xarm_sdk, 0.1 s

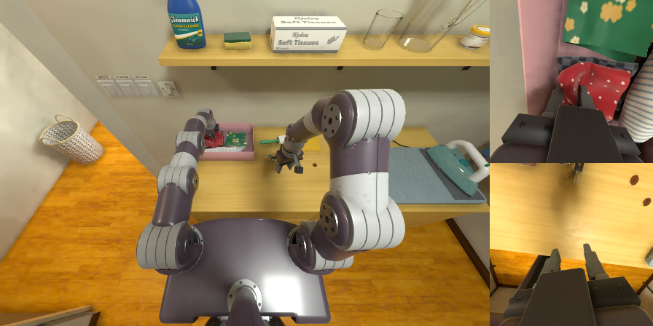R 384 -172 1057, 0 0 -100, 34 -94 0, 46. L 707 195 919, 31 0 -95, -95 0 -31, 30. Base. Head 0 57. Camera 13 0 1678, 54 0 -84, 0 -100 0
right.set_servo_cartesian([384.1, -171.9, 1057.5, -180.0, -0.2, 20.0])
right.set_gripper_position(419)
left.set_servo_cartesian([707.4, 194.5, 919.3, -161.6, 0.0, -89.8])
left.set_gripper_position(268)
base.move(0.0, 0.0, 0.0)
head.move(0.1, 57.3)

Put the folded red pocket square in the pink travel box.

right.set_servo_cartesian([384.2, -171.8, 1057.4, -180.0, -0.2, 20.0])
left.set_servo_cartesian([710.7, 194.6, 925.0, -161.6, 0.0, -89.8])
